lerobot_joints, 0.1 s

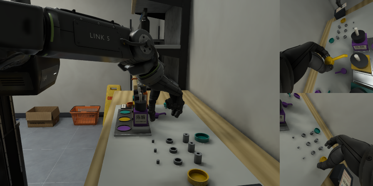R joints 119 74 -122 116 81 -48 23, 501 -290 1034, 0 0 -100, 93 38 0, 59, tips 13 3 104, 20 75 105, 5 75 105, -8 33 55, -17 32 50. L joints 108 42 -110 101 99 -43 4, 549 92 1055, 1 0 -100, -61 79 -1, 23, tips 13 -19 104, 20 -55 105, 5 -55 105, -8 -35 48, -18 -35 43. Torso joints 748. Base. Camera 379 -780 1217, 11 96 -24, 99 -11 0
{"right_j1.pos": 118.6, "right_j2.pos": 74.5, "right_j3.pos": -122.0, "right_j4.pos": 116.3, "right_j5.pos": 80.6, "right_j6.pos": -47.8, "right_j7.pos": 23.4, "right_grip.pos": 73, "right_thumb_x.pos": 12.5, "right_thumb_y.pos": 3.1, "right_thumb_z.pos": 104.3, "right_index_x.pos": 19.9, "right_index_y.pos": 74.9, "right_index_z.pos": 105.4, "right_middle_x.pos": 5.3, "right_middle_y.pos": 74.7, "right_middle_z.pos": 105.4, "right_ring_x.pos": -8.1, "right_ring_y.pos": 33.4, "right_ring_z.pos": 55.4, "right_little_x.pos": -17.5, "right_little_y.pos": 32.5, "right_little_z.pos": 49.7, "left_j1.pos": 108.4, "left_j2.pos": 42.3, "left_j3.pos": -110.3, "left_j4.pos": 100.7, "left_j5.pos": 98.9, "left_j6.pos": -42.8, "left_j7.pos": 4.2, "left_grip.pos": 29, "left_thumb_x.pos": 13.0, "left_thumb_y.pos": -19.0, "left_thumb_z.pos": 104.2, "left_index_x.pos": 19.7, "left_index_y.pos": -55.0, "left_index_z.pos": 105.4, "left_middle_x.pos": 5.4, "left_middle_y.pos": -54.9, "left_middle_z.pos": 104.7, "left_ring_x.pos": -8.1, "left_ring_y.pos": -35.2, "left_ring_z.pos": 47.6, "left_little_x.pos": -18.2, "left_little_y.pos": -35.0, "left_little_z.pos": 42.6, "t1.pos": 747.9, "forward.pos": 0.0, "left.pos": 0.0, "turn_left.pos": 0.0}

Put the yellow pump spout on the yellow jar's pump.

{"right_j1.pos": 118.6, "right_j2.pos": 74.5, "right_j3.pos": -122.0, "right_j4.pos": 116.3, "right_j5.pos": 80.6, "right_j6.pos": -47.7, "right_j7.pos": 23.4, "right_grip.pos": 74, "right_thumb_x.pos": 12.6, "right_thumb_y.pos": 3.3, "right_thumb_z.pos": 104.3, "right_index_x.pos": 19.8, "right_index_y.pos": 75.0, "right_index_z.pos": 105.4, "right_middle_x.pos": 5.2, "right_middle_y.pos": 74.1, "right_middle_z.pos": 105.4, "right_ring_x.pos": -8.2, "right_ring_y.pos": 33.4, "right_ring_z.pos": 55.4, "right_little_x.pos": -17.3, "right_little_y.pos": 32.4, "right_little_z.pos": 49.8, "left_j1.pos": 110.1, "left_j2.pos": 45.2, "left_j3.pos": -105.9, "left_j4.pos": 106.8, "left_j5.pos": 107.6, "left_j6.pos": -47.8, "left_j7.pos": -7.7, "left_grip.pos": 11, "left_thumb_x.pos": 14.1, "left_thumb_y.pos": -29.2, "left_thumb_z.pos": 102.2, "left_index_x.pos": 18.6, "left_index_y.pos": -47.8, "left_index_z.pos": 103.4, "left_middle_x.pos": 5.4, "left_middle_y.pos": -51.2, "left_middle_z.pos": 103.3, "left_ring_x.pos": -9.1, "left_ring_y.pos": -36.2, "left_ring_z.pos": 46.6, "left_little_x.pos": -17.8, "left_little_y.pos": -34.5, "left_little_z.pos": 42.8, "t1.pos": 748.0, "forward.pos": 0.0, "left.pos": 0.1, "turn_left.pos": 0.0}
